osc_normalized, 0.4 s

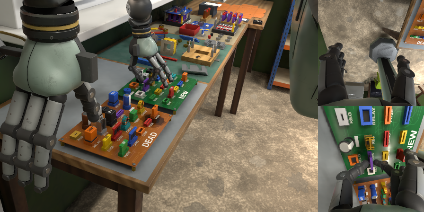R 512 -307 39, -15 0 -99, -99 2 15, 10, tips 0 -15 144, 23 82 143, 0 13 146, -23 81 143. L 399 269 216, 0 0 -100, 0 -100 0, 126, tips 0 76 145, 23 -74 147, 0 -74 147, -23 -74 147. Base. Camera 179 535 471, 27 -82 -51, -93 -36 8

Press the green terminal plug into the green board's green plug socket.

[-0.055, 0.231, 0.199, 0.008, -0.018, 0.000, 0.68, 0.000, 0.008, 0.004, 0.000, 0.069, -0.054, 0.000, -0.010, 0.007, 0.000, 0.071, -0.049, 0.000, 0.000, 0.000, 0.000, 0.000, 0.000, -1.00, 0.000, 0.000, 0.000, 0.000, 0.000, 0.000, 0.000, 0.000, 0.000, 0.000, 0.000, 0.000, 0.000, 0.000, 0.000]
